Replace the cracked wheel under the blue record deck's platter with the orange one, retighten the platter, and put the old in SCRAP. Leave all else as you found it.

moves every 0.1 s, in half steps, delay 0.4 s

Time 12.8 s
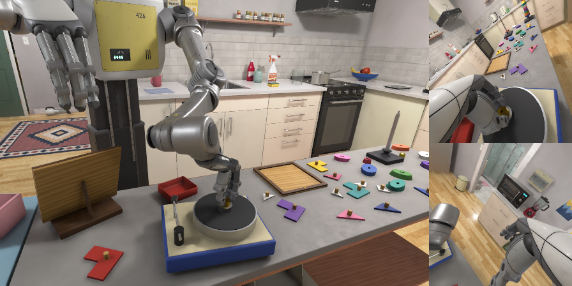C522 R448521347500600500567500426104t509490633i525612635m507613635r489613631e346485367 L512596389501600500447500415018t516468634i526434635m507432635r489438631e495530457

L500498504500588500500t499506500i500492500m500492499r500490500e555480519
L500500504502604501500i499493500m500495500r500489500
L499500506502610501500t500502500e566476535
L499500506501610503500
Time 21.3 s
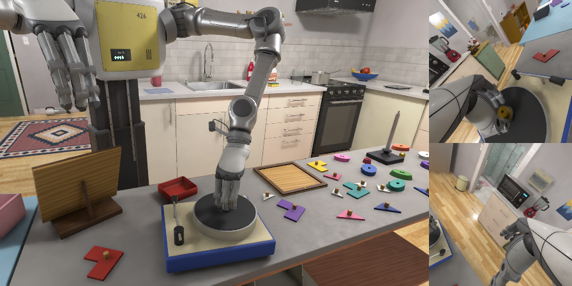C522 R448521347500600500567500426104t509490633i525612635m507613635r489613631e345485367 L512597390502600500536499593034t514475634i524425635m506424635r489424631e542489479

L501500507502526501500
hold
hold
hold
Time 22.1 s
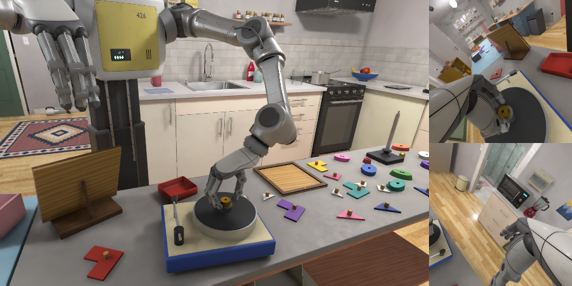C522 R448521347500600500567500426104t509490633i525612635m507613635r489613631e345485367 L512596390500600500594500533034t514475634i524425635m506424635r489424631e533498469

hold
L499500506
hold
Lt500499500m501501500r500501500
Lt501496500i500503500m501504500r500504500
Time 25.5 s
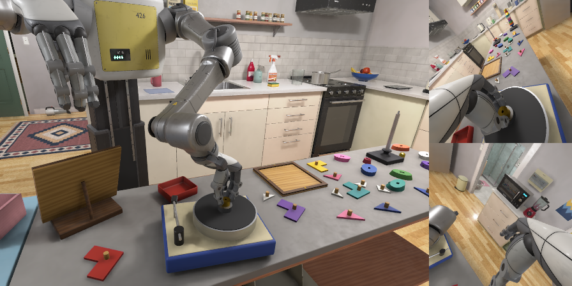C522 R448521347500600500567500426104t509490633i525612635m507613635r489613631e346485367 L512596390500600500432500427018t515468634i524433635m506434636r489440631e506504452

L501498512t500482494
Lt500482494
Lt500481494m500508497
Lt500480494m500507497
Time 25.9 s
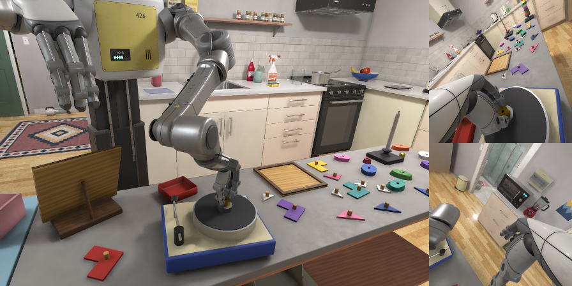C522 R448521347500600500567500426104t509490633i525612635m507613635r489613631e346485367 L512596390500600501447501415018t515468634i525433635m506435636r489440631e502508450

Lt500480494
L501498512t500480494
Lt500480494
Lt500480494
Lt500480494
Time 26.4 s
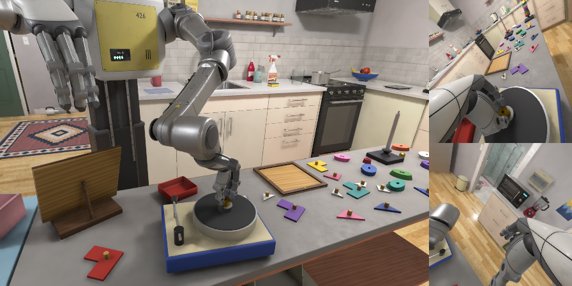C522 R448521347500600500567500426104t509490633i525612635m507613635r489613631e346485367 L512596390500600501447501415018t515469634i525434635m506435636r489440631e503507450

L499498511t500488497i499506498m500504498
L499498506t500498500i500501500m500501500
L500498504498502499500t500501500i500499500m500499500r500499500e450532488
L499498506498504499500e458532492
L501500507500514500500t500501499i500500499m500500499r500498500e467526496
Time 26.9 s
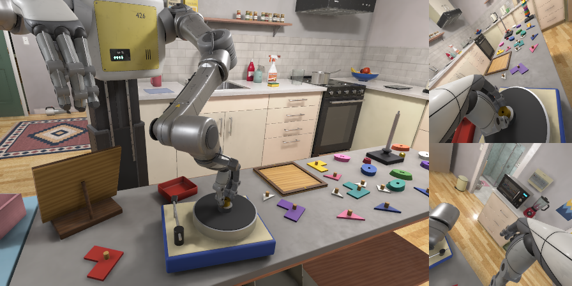C522 R448521347500600500567500426104t509490633i525612635m507613635r489613631e346485367 L512596390500600501447501415018t515469634i525434635m506436636r489440631e503507451

L499500506500534500500t500501500i500499500r500498500
L500500504498558499500t499504500i500496500m500497499r500495500
L501498503498584499500t499506500i500491500m500491499r500490500
L501500503499602502500t499504500i500493500m500490499r500490500e541470517
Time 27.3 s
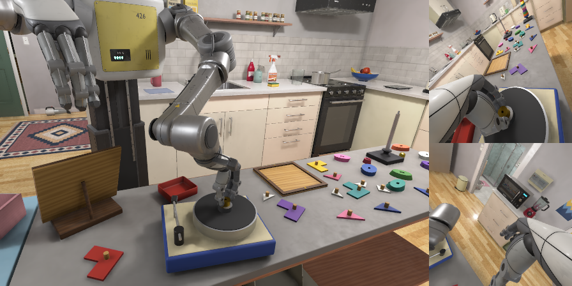C522 R448521347500600500567500426104t509490633i525612635m507613635r489613631e346485367 L512596390500600500445501417022t515471634i525432636m506433636r489440631e503509451

L498500504499610502500t500501500r500489500
L498500504500610500500t500499500m500499500e543466522
L500500504500610500500
L500500504499610502500t500499500e548472535
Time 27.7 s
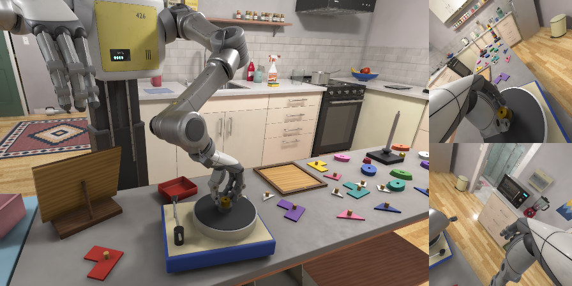C522 R448521347500600500567500426104t509490633i525612635m507613635r489613631e346485367 L512596389501600500411501455032t514475634i525426635m506427635r489432631e512505455

L500500504499610502500
L500500504499610502500e543486540
L500502504499608502500
L503500503498610504500e531498534
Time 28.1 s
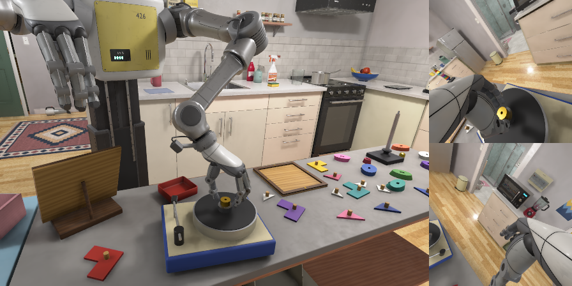C522 R448521347500600500567500426104t509490633i525612635m507613635r489613631e346485367 L512596389501600500407501537035t514475634i525424635m506424635r489424631e526495462

L503500503498610504500
L502500505499610502500
L502500505501608503500
L503498503501608503500e472534465
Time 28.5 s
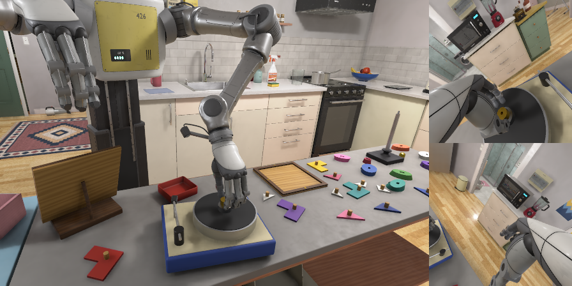C522 R448521347500600500567500426104t509490633i525612635m507613635r489613631e345485367 L511596389501600500465500594034t514475634i525424635m506424635r489423631e538489473

L504498502501610503500
L504500506501602503500
L500498504501580503500
L499498506502552501500
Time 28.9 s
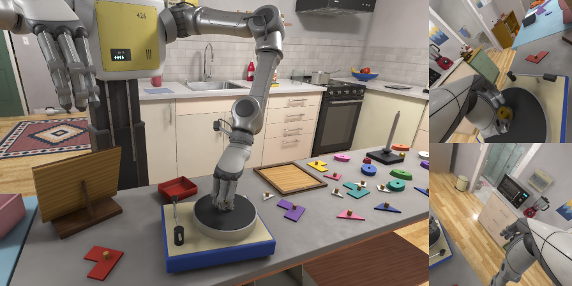C522 R448521347500600500567500426104t509490633i525612635m507613635r489613631e345485367 L511596389501600500547500588034t514475634i525424635m506424635r489423631e542489478

L499496506502524501500
hold
hold
hold
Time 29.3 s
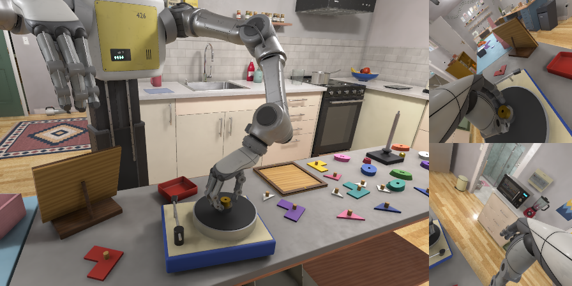C522 R448521347500600500567500426104t509490633i525612635m507613635r489613631e345485367 L512597390501600500592500538034t514475634i525424635m506424635r489423631e535496471

L500502504500498500500t500498500i500503500m500502500r500503500
L500502504500496500500t501496500i500505500m500504500r500505500
Li500505500r500505500
L499500506500498500500t501497500i500505500m500504500r500505500
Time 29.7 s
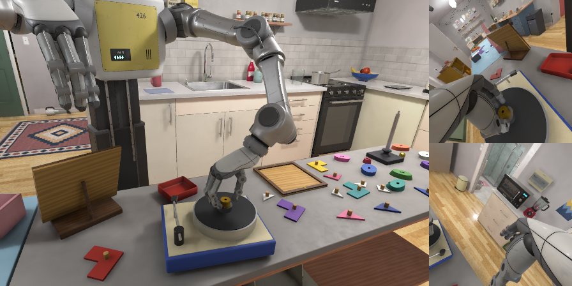C522 R448521347500600500567500426104t509490633i525612635m507613635r489613631e345485367 L512596390500600500595500532034t514475634i525424635m506424635r489423631e533497469

L499500506500496500500t500497500i500505500m500504500r500505500
L499500506500490500500i500505500m500504500r500505500
L499500506500472500500t500502500i500505500m500504500r500505500
L500500504500452500500i499500500m500504500r500505500
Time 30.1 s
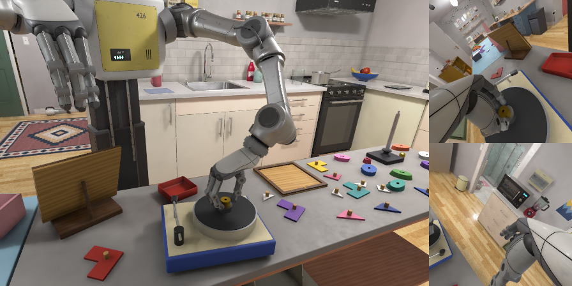C522 R448521347500600500567500426104t509490633i525612635m507613635r489613631e345485367 L512596389500600500594500534027t515471634i525428635m506427635r489428631e533497469

L500500504498424499500m500504500r500505500
L502500505498400499500m500504500r500505500
L500500504497392501500m500504500r500505500
L500500504497390501500m500502500r500505500
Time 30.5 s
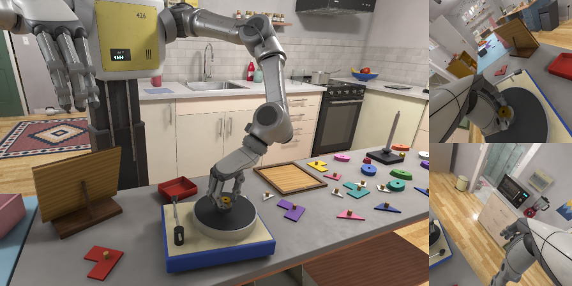C522 R448521347500600500567500426104t509490633i525612635m507613635r489613631e345485367 L512596389500600501588500548023t515472634i526433636m506432635r489434631e535496471

L498500504500388500500t501491499i500505499r500499500
L500502504500388500500t502483496i499509497m500502498r500498500
L499502506499390497500t502477494i499512496m500504497e444498435
L498500504501390498500t502479494i499509497m500505497
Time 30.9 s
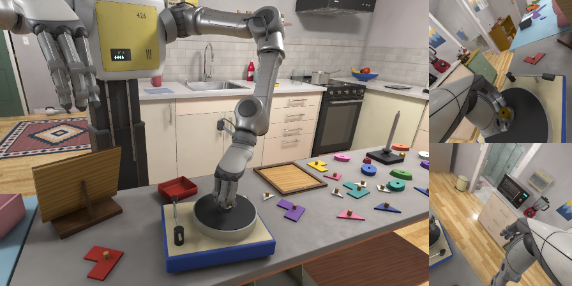C522 R448521347500600500567500426104t509490633i525612635m507613635r489613631e345485367 L512596389500600500532500595023t515473634i524432636m506436635r489440632e542490478

L498500504501390498500t502479494i499510497m500507498r500501500e425520424
L497500501502390496500t502479494
L497500501502390496500t502480495e418546434
L497500501501390498500t502479494e416552439
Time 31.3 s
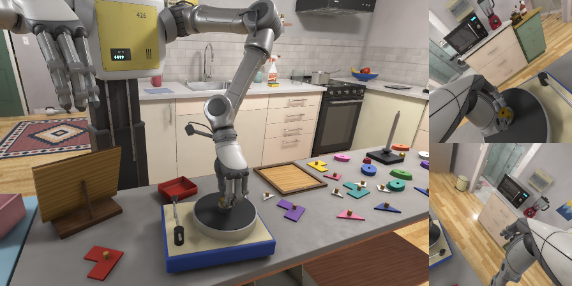C522 R448521347500600500567500426104t509490633i525612635m507613635r489613631e345485367 L512596389499600499451500587019t515471634i524435635m506436635r489439632e537486473

L497500501501390498500t502479494
L497500501501390498500t502479494m500507497e408566451
L497500501500388500500t502480494
L497500503500392500500t501480494
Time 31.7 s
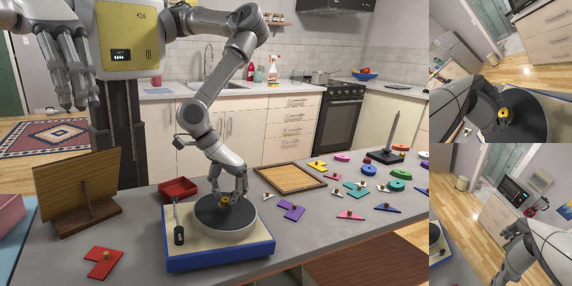C522 R448521347500600500567500426104t509490633i525612635m507613635r489613631e346485367 L512596390499600499402500522019t515471634i525436635m506436635r489440632e525490461

L497500505500412500500t501481494m500509496
L497500505500438500500t501482495i498511496
L498496508500466500500t501483495i498512496e428548480
L498492508t501483495
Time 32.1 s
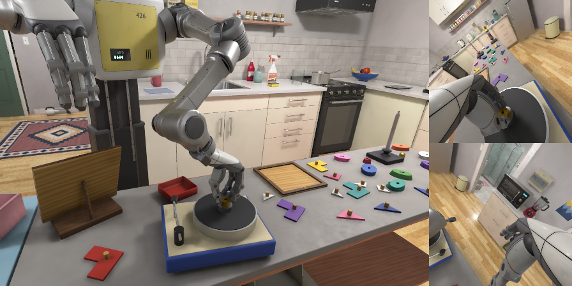C522 R448521347500600500567500426104t509490633i525612635m507613635r489613631e346485367 L512596390500600500419500442018t515469634i525435635m506435636r489440632e512500454

Lt501484495m500511495
Lt501483495
Lt501484495
Lt500484495
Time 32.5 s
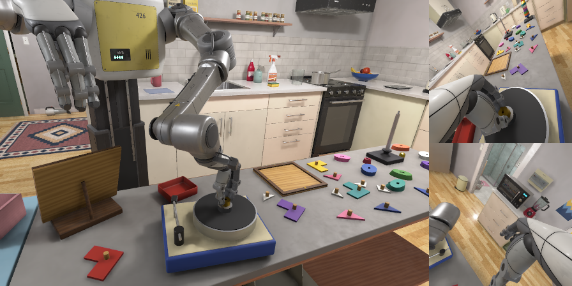C522 R448521347500600500567500426104t509490633i525612635m507613635r489613631e346485367 L512596390500600501447501415018t515468634i525434636m506434636r489440632e503508451

Lt500484495
Lt500484495
Lt500484495
Lt500484495
Lt500484495
Lt500484495
Lt500484495
Lt500484495
Lt500484495
Lt500488497i499510497m499508497
Lt500496499i500503499m500503499
L499496506500502500500t500501500i500499500m500499500
L499498506500504500500r500499500
L501500507498510499500t500501500i499499500r500498500
L502500505497528501500t500501500m500500499
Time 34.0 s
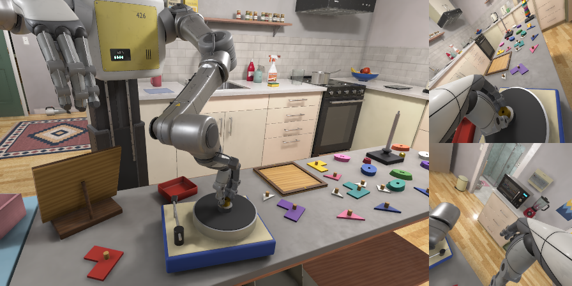C522 R448521347500600500567500426104t509490633i525612635m507613635r489613631e346485367 L512595390500600501447501415019t515469634i525434636m506434636r489440632e503508451

L503500503497550501500t499503500i500498499m500498499r500496500
L502502501498576499500t499506500i500493499m500492499r500492500
L501500503498598499500m500491499r500490500e533472509
L498500504500608500500t500503500r500489500
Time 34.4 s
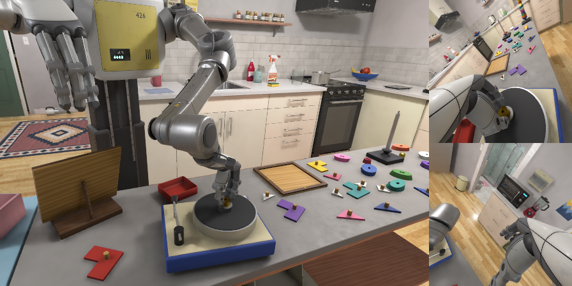C522 R448521347500600500567500426104t509490633i525612635m507613635r489613631e346485367 L512596390500600501442501419022t515470634i525431636m507431637r489439632e503508451

L498500504500610500500t500500501m500499499r500492500
L500500504499610502500t500499500m500502500e547466528
L500500504499610502500t500499500
L500500504499610502500e547478537
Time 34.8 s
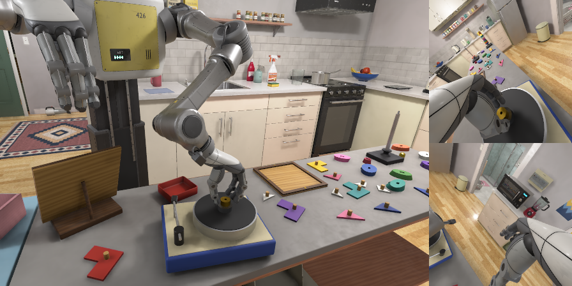C522 R448521347500600500567500426104t509490633i525612635m507613635r489613631e346485367 L512596389501600500405501468035t514475634i525425635m507423635r489430632e514501455

L501500503499610502500
L501500503499610502500e541490541
L502500505499610502500
L502500505499610502500
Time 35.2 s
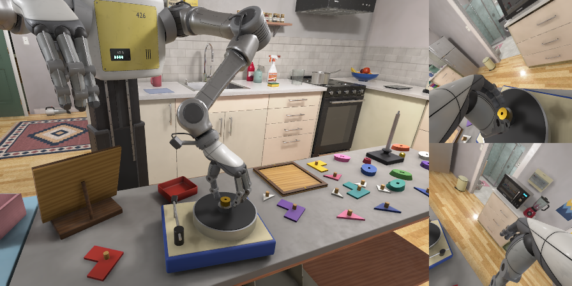C522 R448521347500600500567500426104t509490633i525612635m507613635r489613631e346485367 L512596389501600500413501550034t514474634i525424635m507424635r489424632e527492463

L502500505498610504500
L503500503498612504500
L503500503501610503500
L503500503501610503500e457538454
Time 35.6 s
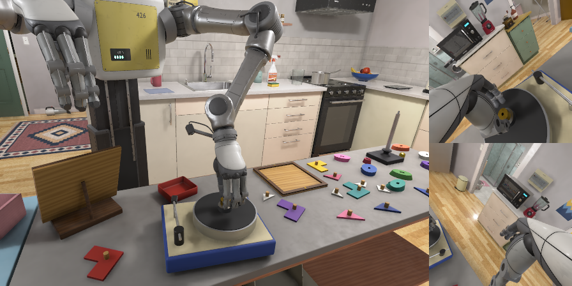C522 R448521347500600500567500426104t509490633i525612635m507613635r489613631e345485367 L511596389501600500479500598034t514475634i525424635m507424635r489424632e539487474

L502498505501606503500
L501498507501586503500
L500494504501562503500e441566451
L499498506502532501500
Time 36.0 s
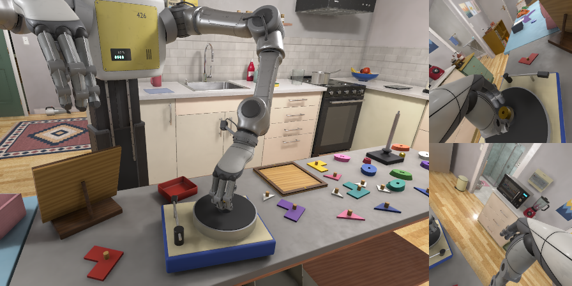C522 R448521347500600500567500426104t509490633i525612635m507613635r489613631e345485367 L512596389501600500559500580034t514475634i525424635m507424635r489424632e541489478

L501500507500510500500
hold
hold
L499500506502496501500t500499500i500501500m500502500r500502500
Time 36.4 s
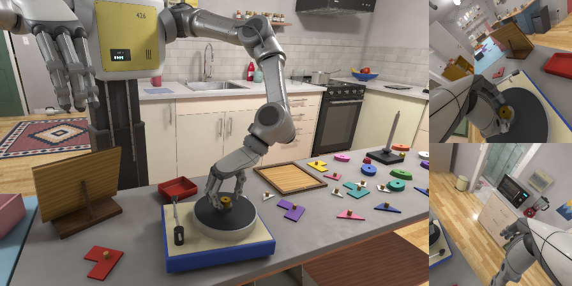C522 R448521347500600500567500426104t509490633i525612635m507613635r489613631e345485367 L512596389500600499593500537034t514475634i525424635m507424635r489424632e534497470

L499502506t501496500i500504500m500505500r500506500
hold
L499500506500496500500t501496500i500504500m500505500r500506500
L499500506t501497500i500504500m500505500r500506500
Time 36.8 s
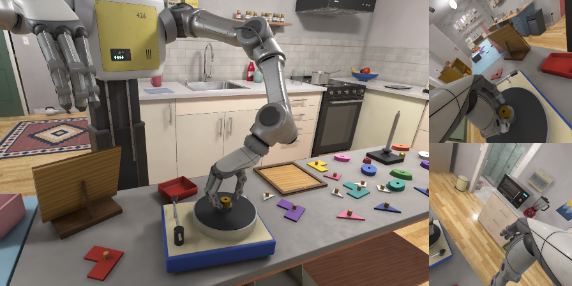C522 R448521347500600500567500426104t509490633i525612635m507613635r489613631e345485367 L512596389500600499595500532034t514475634i525424635m507424635r489424632e533498470

L501500507500492500500t501497500i500504500m500505500r500506500
L499500506500472500500t500501500i500504500m500505500r500506500
L500500504498450499500i500504500m500505500r500506500
L500502504498424499500i500499500m500505500r500506500
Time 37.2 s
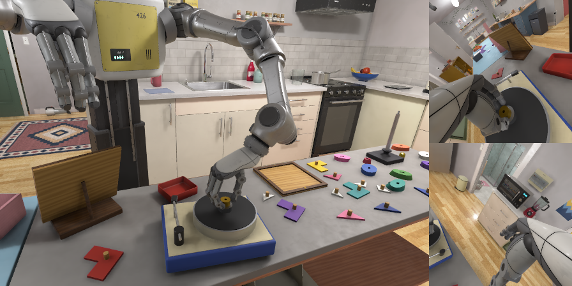C522 R448521347500600500567500426104t509490633i525612635m507613635r489613631e345485367 L512596389500600500594500535025t515471634i525428635m506430635r489431632e533498470

L500500504500402500500t500498500i500501500m500501500r500501500
L500500504500392500500t501490498i500503499m500500499
L497500505498388499500t502482496i499509498m500503498
L497498503498388499500t502478494i499510497m500505498
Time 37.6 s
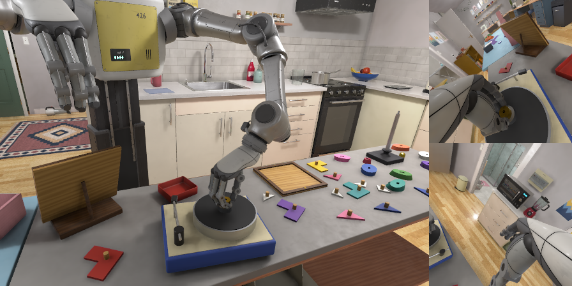C522 R448521347500600500567500426104t509490633i525612635m507613635r489613631e345485367 L512596389500600500580500559022t515472634i525432635m507436636r489438632e537495473

L497500503498390499500t502478494m500505498
L496500500498390499500t502477493i499509497m500505498r500502500e450508442
L496500500501390498500t502477493
L496498500501390498500t502478493
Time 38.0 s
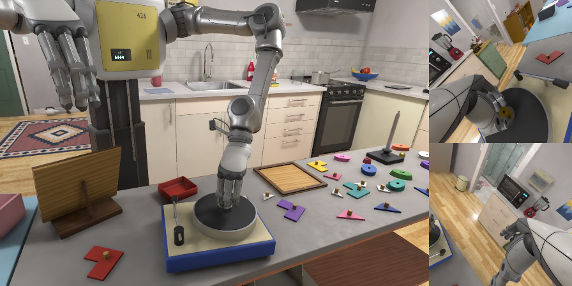C522 R449521347500600500567500426104t509490633i525612635m507613635r489613631e345485367 L512596389499600500511500599019t515471634i525434635m507436635r489439632e542487478

L496498500501390498500t502478493
L496500498501390498500t502477493e420546435
L496500498501388498500t502477493
L497498497501388498500t502477493e407556440
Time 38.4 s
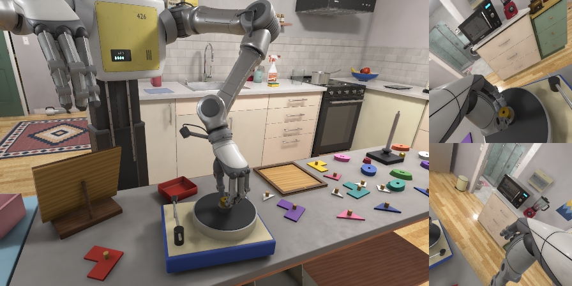C522 R448521347500600500567500426104t509490633i525612635m507613635r489613631e345485367 L513596390499600500434500575019t515471634i525435635m507437635r489440632e535487470

L497498497501390498500t502478494
L499498497501390498500t502478493m499506497
L499498502501392498500t502479494m499508497
L498498504500412500500t502480494m500509496
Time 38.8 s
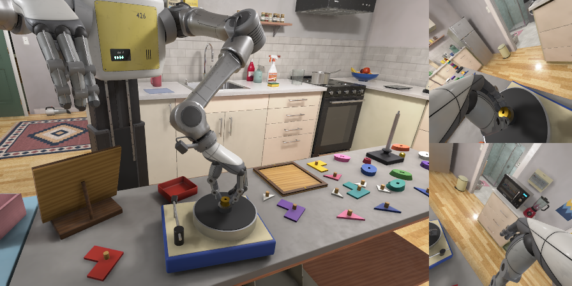C522 R448521347500600500567500426104t509490633i525612635m507613635r489613631e346485367 L512596390499600499400499501018t515470634i525435635m507436635r489440632e523494460

L499498506500438500500t501481494i498511496m500510496
L501494507498466499500t501482495
L501492507498488499500t501483495
L503492508t501483495
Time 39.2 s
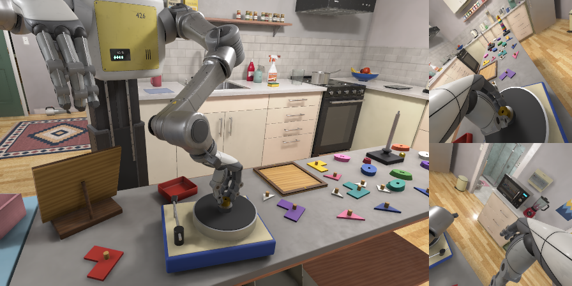C522 R448521347500600500567500426104t509490633i525612635m507613635r489613631e346485367 L512596390500600500430500428018t516468634i525433635m506434636r489440632e509504453

Lt501482494
Lt501482494
Lt501482494
Lt500487496i499509497m500508497
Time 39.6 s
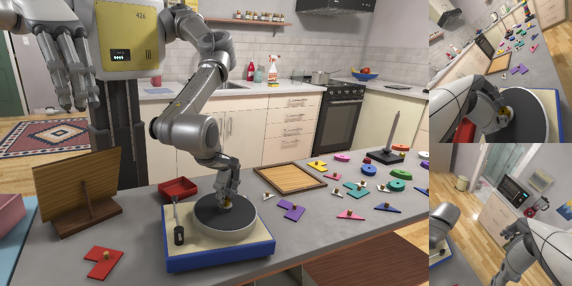C522 R448521347500600500567500426104t509490633i525612635m507613635r489613631e346485367 L512595390500600501447500415018t516467634i525433635m506434636r489440632e503508451

L501494507t500495499i500503499m500503499
L501496507498502499500t500501500i500499500m500499500
L501498507498504499500r500499500
L501500507500510500500t500501500i500499500r500498500
L502502505500528500500t500501500m500499500
L502500505498550499500t500503500i500497500m500497500r500496500
L501500503498576499500t499506500i500494500m500492499r500492500
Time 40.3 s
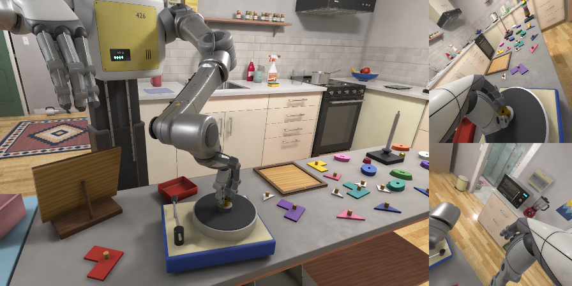C522 R448521347500600500567500426104t509490633i525612635m507613635r489613631e346485367 L512595390500600500447500415021t515469634i525431635m506432637r489440632e503508451

L502500501498598499500m501491498r500490500
L501500503499608502500t500503500m501494499r500490500
L499500506499610502500m501499500r500492500
L498500504499610502500e547470528
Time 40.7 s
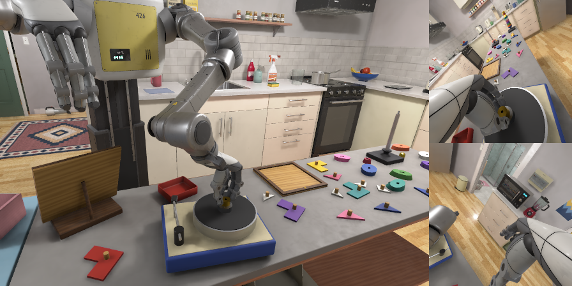C522 R448521347500600500567500426104t509490633i525612635m507613635r489613631e346485367 L512596389500600500425500434025t515471634i525429635m506430637r489437632e507506453

L498500504500610500500
L500500504497610501500e547478537
L500500504499610502500t500499500
L500500504499610502500e539484540
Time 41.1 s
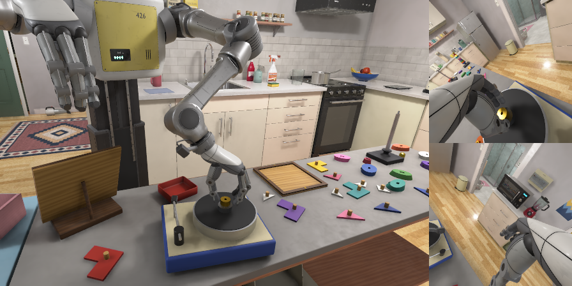C522 R448521347500600500567500426104t509490633i525612635m507613635r489613631e346485367 L512596389500600500400500500035t514475634i525425635m507423635r489426632e522498460

L501500503498610504500
L503500503498610504500
L502500505499610502500
L502500505499610502500
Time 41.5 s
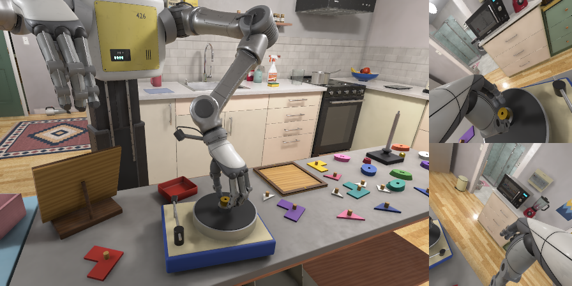C522 R448521347500600500567500426104t509490633i525612635m507613635r489613631e345485367 L512596389501600501441500581034t514475634i525425635m507424636r489424632e534490470

L503500503501610503500
L503498503501608503500e456534447
L501496503501606503500
L502498505501586503500
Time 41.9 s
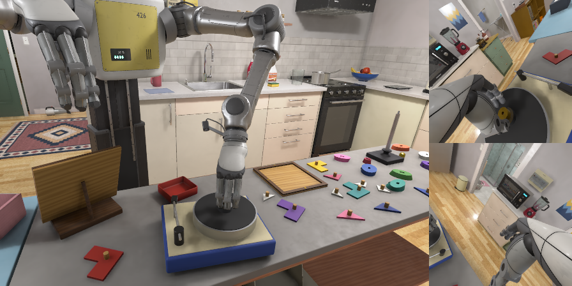C522 R448521347500600500567500426104t509490633i525612635m507613635r489613631e345485367 L511596389501600500511500599034t514474634i525425635m507424636r489424632e542488479

L502496505501562503500e443568452
L499498506502532501500
L499500506502508501500
L500498504
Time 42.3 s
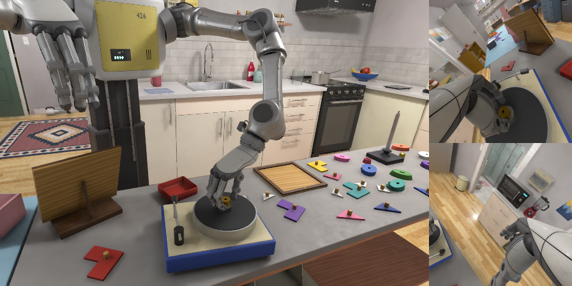C522 R448521347500600500567500426104t509490633i525612635m507613635r489613631e345485367 L512596389501600500585500552034t514474634i525425635m507424636r489424632e537492473

L499500506500500500500
hold
L500500504t500498500i500502500m500502500r500503500
L500500504500498500500t501495500i500505500m500506500r500506500
